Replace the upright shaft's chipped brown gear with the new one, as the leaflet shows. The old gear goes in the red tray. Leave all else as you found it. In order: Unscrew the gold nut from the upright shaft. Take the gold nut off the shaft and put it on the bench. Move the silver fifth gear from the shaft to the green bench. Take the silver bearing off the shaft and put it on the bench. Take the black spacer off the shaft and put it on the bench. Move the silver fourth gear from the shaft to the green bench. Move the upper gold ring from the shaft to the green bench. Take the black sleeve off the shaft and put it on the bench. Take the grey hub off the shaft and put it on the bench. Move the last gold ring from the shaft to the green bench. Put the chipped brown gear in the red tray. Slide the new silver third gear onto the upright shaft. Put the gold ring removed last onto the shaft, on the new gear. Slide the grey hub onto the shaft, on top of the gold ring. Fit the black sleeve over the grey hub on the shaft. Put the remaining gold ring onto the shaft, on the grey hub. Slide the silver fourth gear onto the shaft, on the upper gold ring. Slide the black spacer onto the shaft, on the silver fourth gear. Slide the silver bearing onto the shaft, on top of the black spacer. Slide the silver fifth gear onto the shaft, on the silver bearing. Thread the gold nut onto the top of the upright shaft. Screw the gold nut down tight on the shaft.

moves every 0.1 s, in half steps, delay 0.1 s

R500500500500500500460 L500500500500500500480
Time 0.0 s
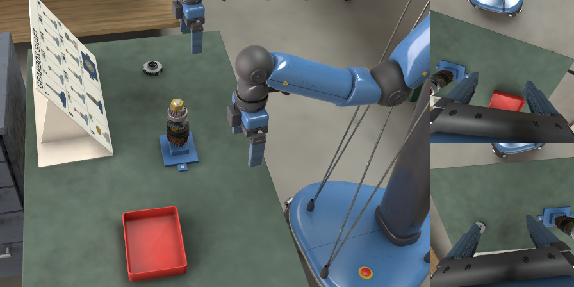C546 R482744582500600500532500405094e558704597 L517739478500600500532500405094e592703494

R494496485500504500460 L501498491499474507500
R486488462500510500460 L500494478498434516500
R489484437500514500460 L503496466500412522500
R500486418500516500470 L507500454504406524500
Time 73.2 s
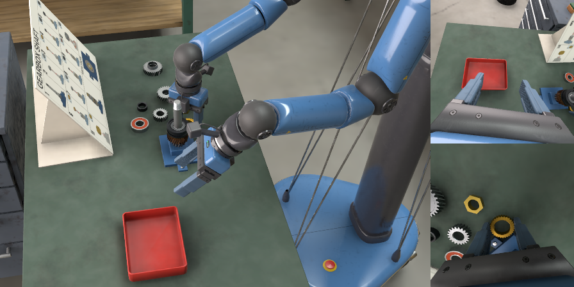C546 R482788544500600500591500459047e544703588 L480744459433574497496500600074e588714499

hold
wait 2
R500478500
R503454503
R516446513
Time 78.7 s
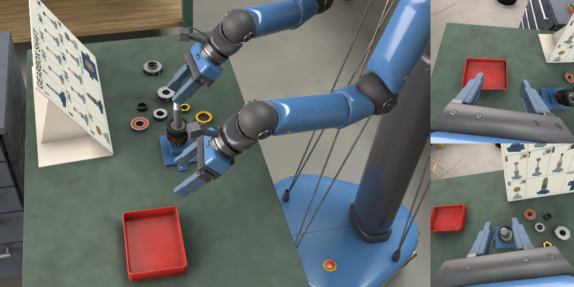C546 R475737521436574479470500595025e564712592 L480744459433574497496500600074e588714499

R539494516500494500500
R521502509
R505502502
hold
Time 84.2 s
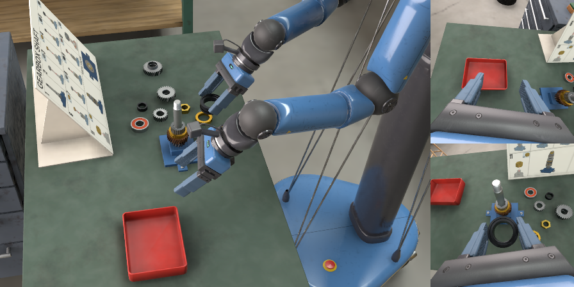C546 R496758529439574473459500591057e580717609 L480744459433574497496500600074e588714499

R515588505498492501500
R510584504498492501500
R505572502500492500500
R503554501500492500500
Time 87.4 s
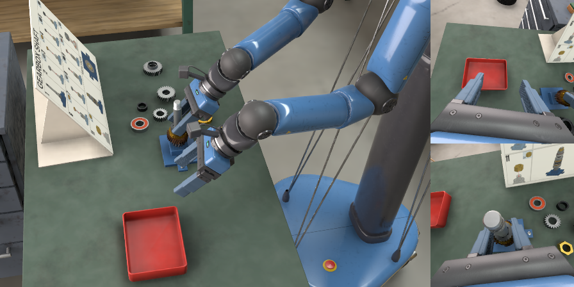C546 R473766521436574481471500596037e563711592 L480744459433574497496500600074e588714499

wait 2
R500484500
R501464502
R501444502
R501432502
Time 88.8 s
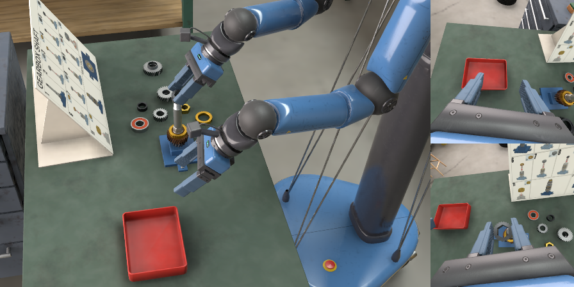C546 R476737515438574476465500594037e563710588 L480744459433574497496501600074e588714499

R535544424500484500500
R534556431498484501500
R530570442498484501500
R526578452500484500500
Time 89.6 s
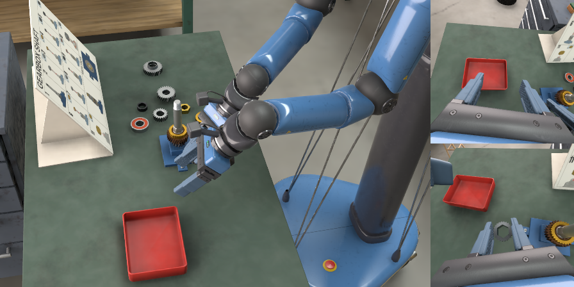C546 R488768490444574462444500583037e561705578 L480744459433574497496501600074e588714499

R506578493500484500500
R503558497500486500500
R500540500500490500500
R501526502500496500515
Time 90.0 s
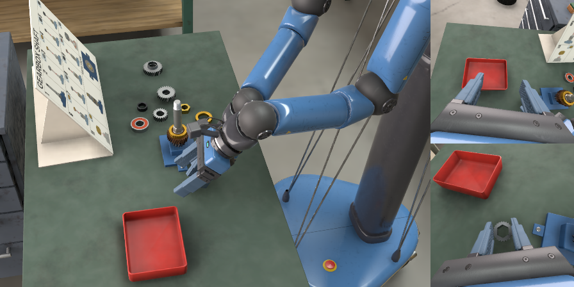C546 R488783488449574457435500576037e556701572 L480744459433574497496500600074e588714499

R501512502
hold
hold
hold
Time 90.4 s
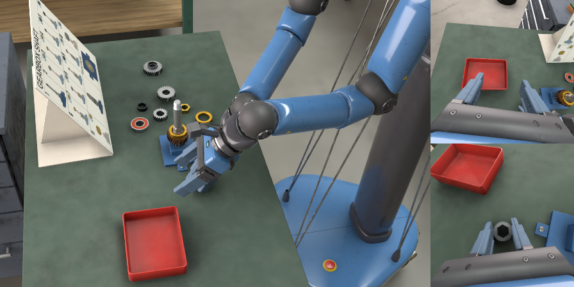C546 R488786488449574456434500575050e556700571 L480744459433574497496500600074e588714499

hold
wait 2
R500478500
R502456504500502500511
R506444524500510500500
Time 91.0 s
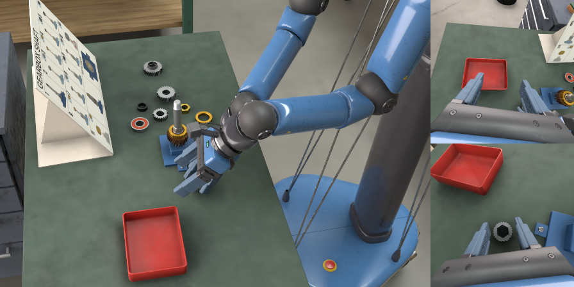C546 R488782488449574456434500575052e558703575 L480744459433574497496500600074e588714499

R510440544500518500500
R513442562500520500500
R513450573500522500500
R509458579500522500500
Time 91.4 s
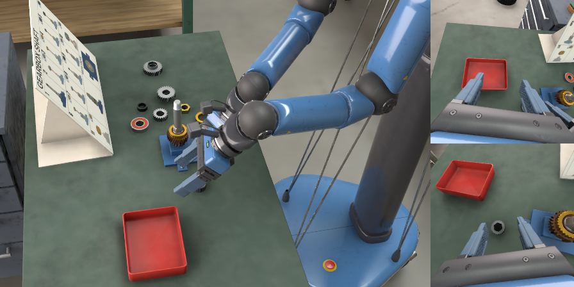C546 R491770499445574463444500583063e567711588 L480744459433574497496500600074e588714499

R506462580500522500500
R497468581500524500500
R486476580501524502500
R463496561501522502500
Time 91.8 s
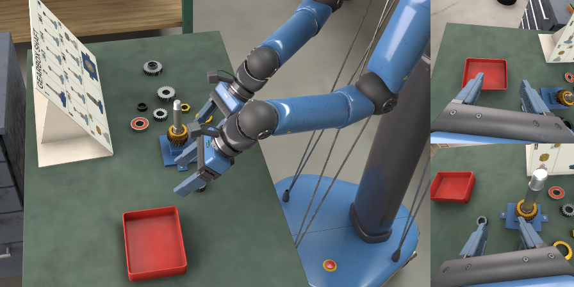C546 R491762517439574472459500591063e573715599 L480744459433574497496500600074e588714499

R444516537500520500500
R434528508500514500500
R439532489
R453526485
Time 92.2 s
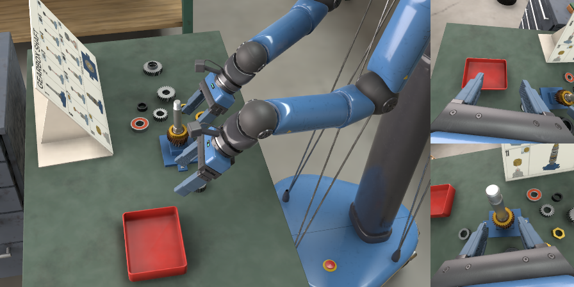C546 R480766523436574480471500596063e567713594 L480743459433574497496501600074e588714499

R470516491
R488506497
R498500501
hold
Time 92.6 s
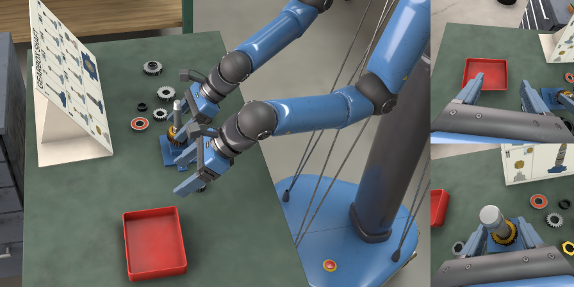C546 R474769521436574480471500596063e563711592 L480744459433574497496500600074e588714499

R500500500500500500474
hold
R497500499
hold
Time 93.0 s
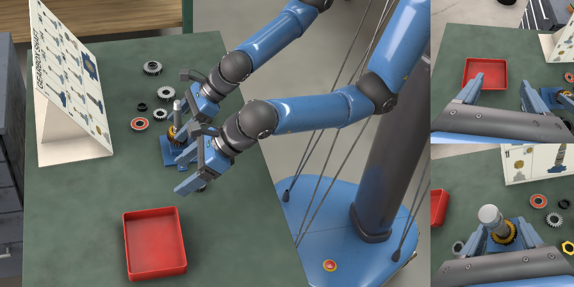C546 R474769521436574480471500596063e563711592 L480744459433574497496500600074e588714499

hold
hold
hold
hold
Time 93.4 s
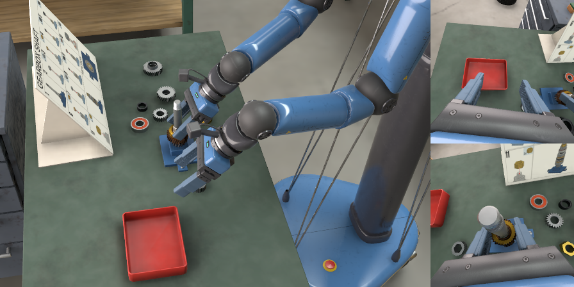C546 R474769521436574480471500596047e563711591 L480744459433574497496500600074e588714499

R502482499
R502460499
R502440499
R503428501
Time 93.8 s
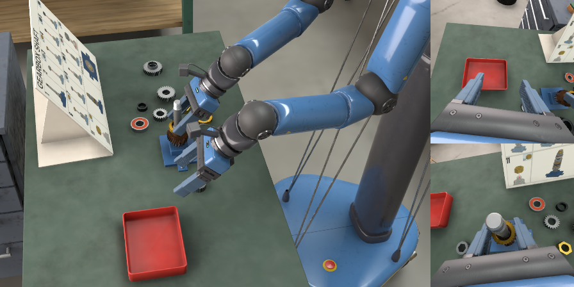C546 R474761521436574480471500596047e564712592 L480744459433574497496500600074e588714499

R501416502
R500412500
R498422501
R502434499
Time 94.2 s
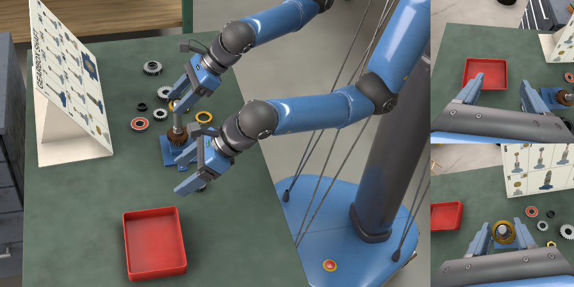C546 R474743521436574480471500596047e564712592 L480744459433574497496500600074e588714499

R510448493500496500500
R524462485500490500500
R546498476501488502500
R562534467501488502500
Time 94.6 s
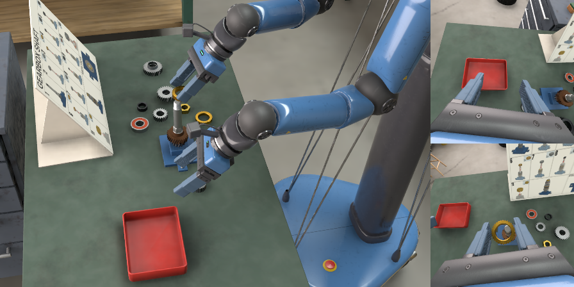C546 R480736518437574477465500594047e565712592 L480744459433574497496500600074e588714499

R562560467500488500500
R555570470499488498500
R546578476500488500500
R541580478500488500500
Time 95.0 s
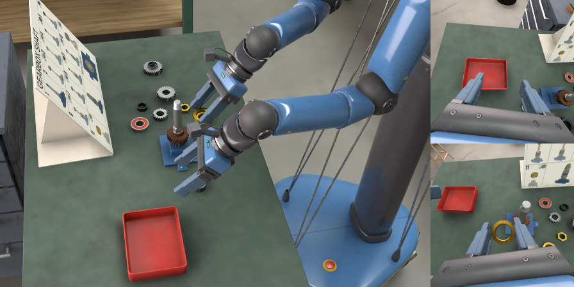C546 R492751511439574471457499590047e571714594 L480743459433574497496500600074e588714499

R536584483500488500500
R531586485498488501500
R526590489497488499500
R518588492499488498500
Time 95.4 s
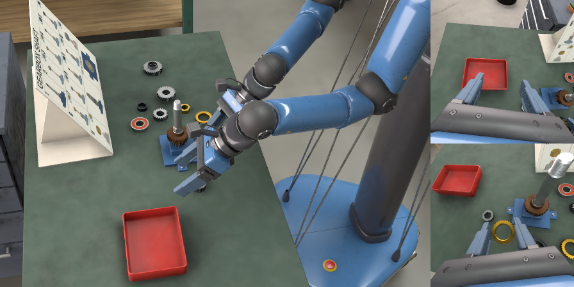C546 R499771507442574466449500586047e573714595 L480744459433574497496500600074e588714499

R511574495500488500500
R506556498500488500500
R502538499
R500524500500498500514
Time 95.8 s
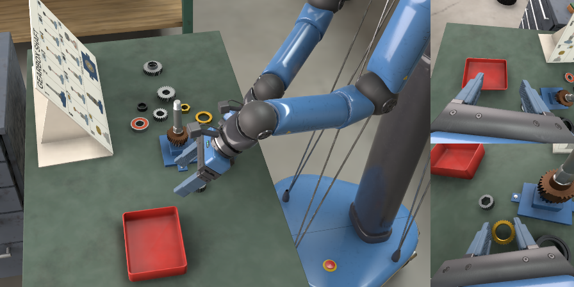C546 R500784507445574462443500582047e571713594 L480744459433574497496500600074e588714499

R500512500
hold
hold
hold
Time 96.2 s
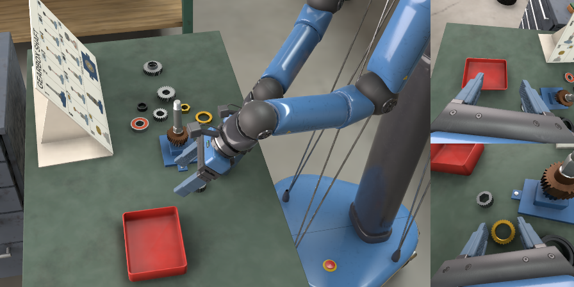C546 R500786507445574461442500582061e571713593 L480744459433574497496500600074e588714499

hold
R500476500 L502504525500510500500
R500454506 L507510552502520499500
R500448530500506500500 L508520577500522500500
R499452559500512500500 L511530593500522500500
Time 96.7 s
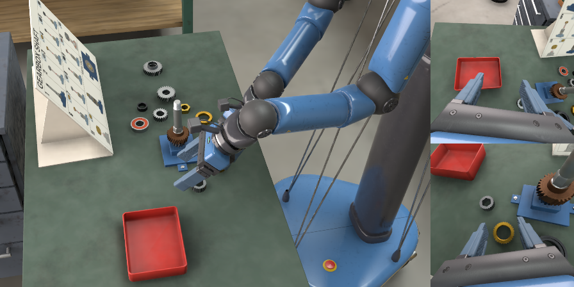C546 R500778509445574462444500583061e573715597 L481746469433574505507500600074e591715502

R497464580500514500500 L510534600500524500500
R496476588500516500500 L509536598500524500500
R495486591500516500500 L508538596500522500500
R494490594500516500500 L505540595502522499500
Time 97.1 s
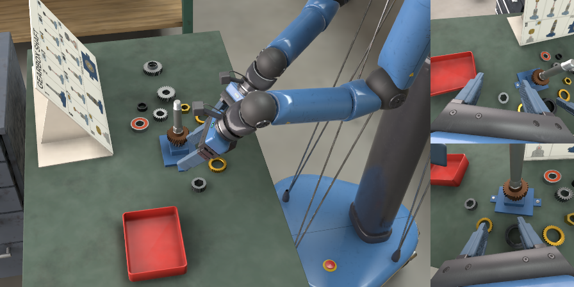C546 R500772528441574469453500588061e581717610 L483754491435575516525501597074e597717507

R496492593501516502500 L505540595502524499500
R497496590501514502500 L503540594501524502500
R498500577500514500500 L498542592501524502500
R499502559500514500500 L487542583500520500500
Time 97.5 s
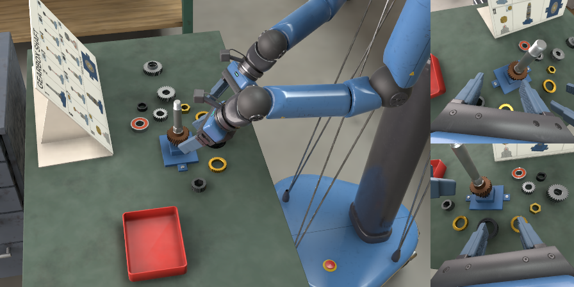C546 R499771547438574475463500593061e589717620 L484764512439574528542500591074e598717509

R499502533 L467540562500512500500
L451536538
L455526521
R499500498500502500500 L469516513502500499500
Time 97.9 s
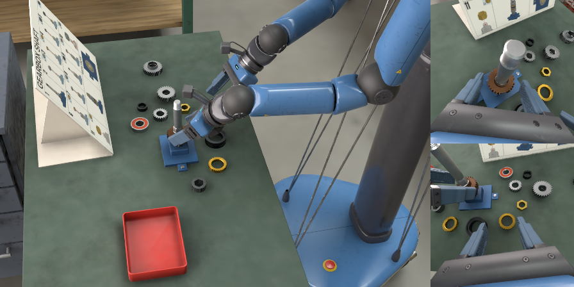C546 R499771551437574477466500594061e591717622 L475772522441574531547500588074e589715509

L487508505
hold
L502498499
L500498500500500500474
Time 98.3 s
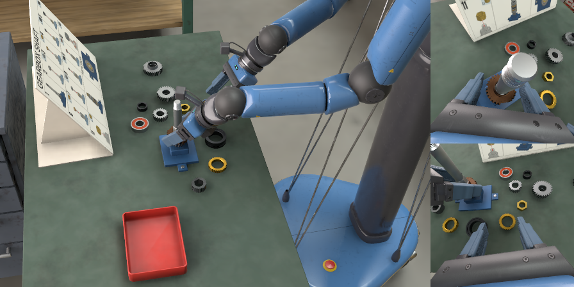C546 R499771551437574478467500595061e590717622 L474773523441574531547500588074e587715509

hold
hold
hold
L500500500
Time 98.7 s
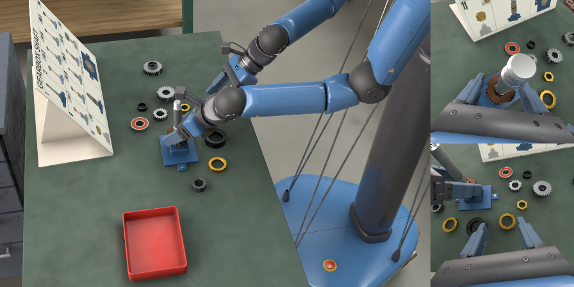C546 R499771551437574478467500595061e590717622 L473773523441574531547500588058e587715509

hold
hold
hold
L500484500
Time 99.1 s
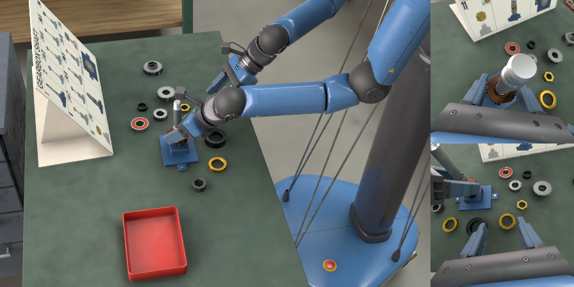C546 R499771551437574478467500595061e590717622 L473773523441574531547500588058e587715509

L502468499
L502448499
L501434502
L503426501
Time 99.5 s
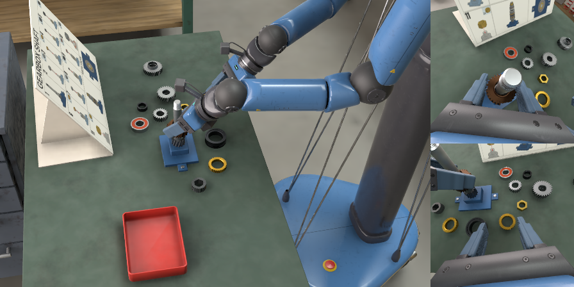C546 R499771551437574478467500595061e590717622 L473763523441574531547500589058e588715509

L500422500
L500422500
L498424501
L498432501
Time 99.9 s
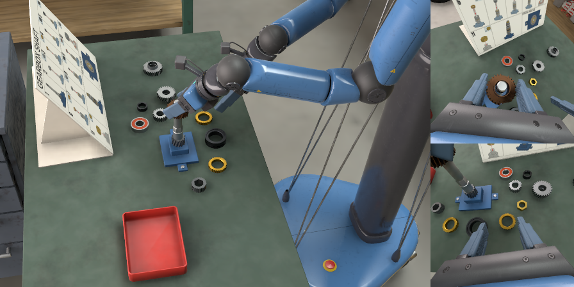C546 R499771551437574478467500595061e590717622 L474746523441575531546500589058e587715509

L498442496
L499456481500492500500
L496468460500484500500
L494488435500480500500
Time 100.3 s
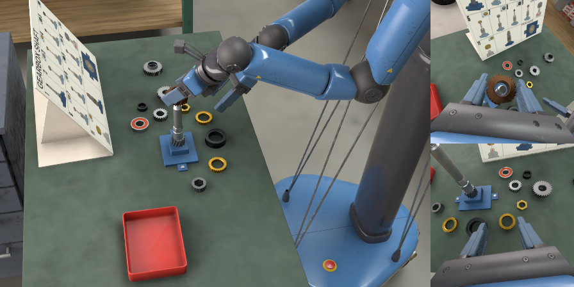C546 R499771551437574478467500595061e590717622 L473736519440575528541500591058e585714509

L494508414500480500500
L495524405498480501500
L493530405498478501500
R500500500 L493534407500478500500
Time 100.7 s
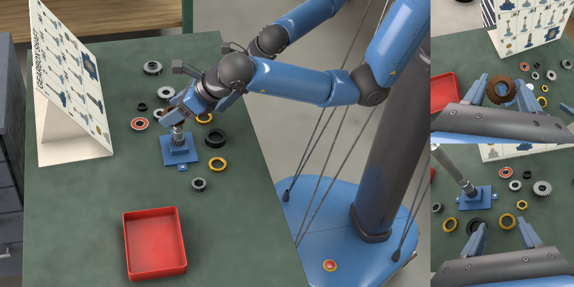C546 R499771551437574478467500594061e590717622 L471740499436575518526500596058e585714505

L494536409500480500500
L495540411498480501500
L496540413498480501500
L496542413500480500500
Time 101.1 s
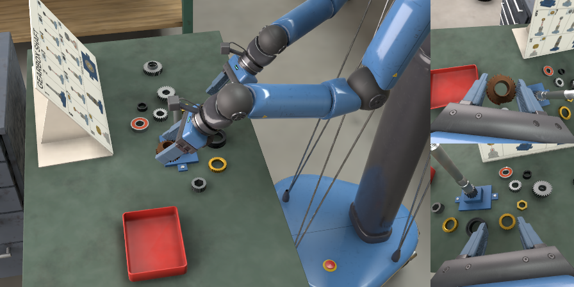C546 R499771551437574478467500595061e590717622 L470749479434575508512500599058e583714502

L496544413500480500500
L497546415500478500500
L495546415498478501500
L496550417498480501500
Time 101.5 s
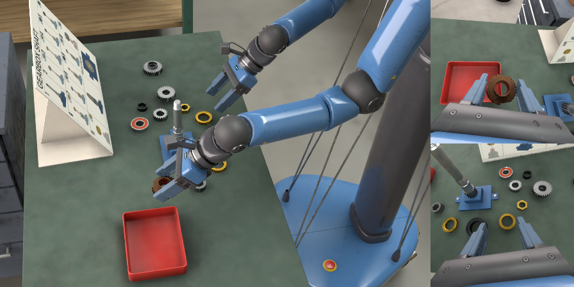C546 R499771551437574478467500595061e590717622 L468760459433574497496500600058e579712496

L496552424500480500500
L499546442500480500500
L500536463498480501500
L500520485
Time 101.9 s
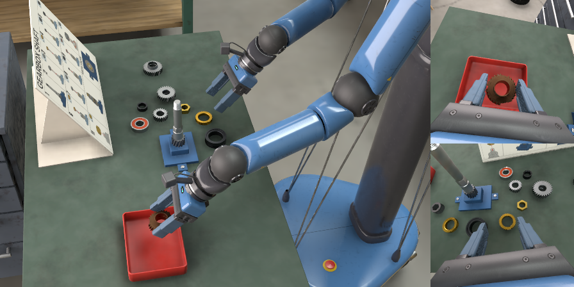C546 R499771551437574478467500595061e590717622 L468771446434574487481500598058e574709492

L501504497
hold
hold
hold
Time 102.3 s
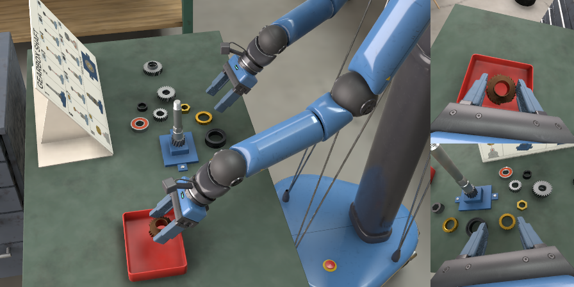C546 R499771551437574478467500595061e590717622 L468771445434574486480500598058e574709492

hold
L497510499
L499524498500498500500
L499536498
L499542498
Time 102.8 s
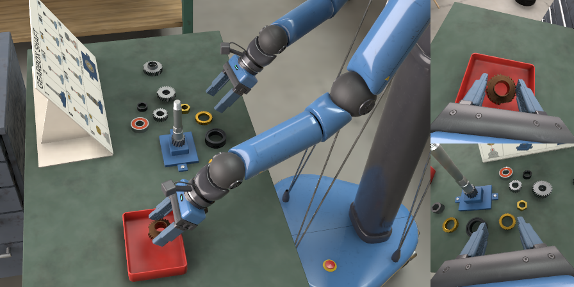C546 R499771551437574478467500595061e590717622 L467775445435574486479500598058e572708490

L499536498
L502526499
L503520501
L503518501500500500510
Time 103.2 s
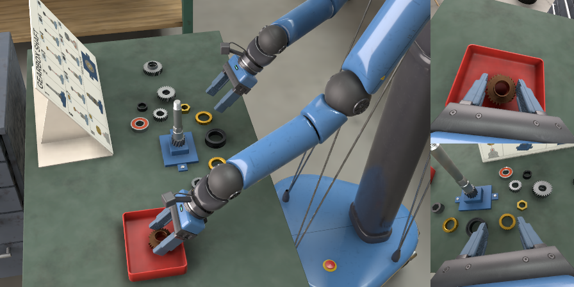C546 R499771551437574478467500595061e590717622 L467783445435574486479500598058e569706489

hold
L500502500
hold
L500500500
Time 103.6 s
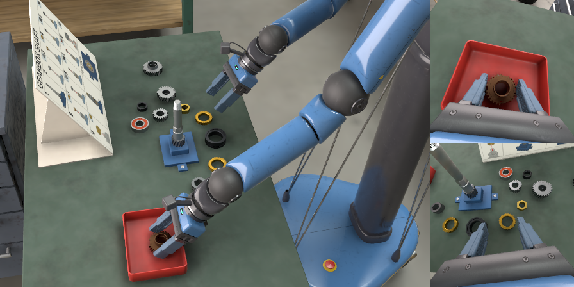C546 R499771551437574478467500595061e590717622 L467785445434574486479500598068e568705488

hold
hold
hold
R485494517500508500500 L500476500
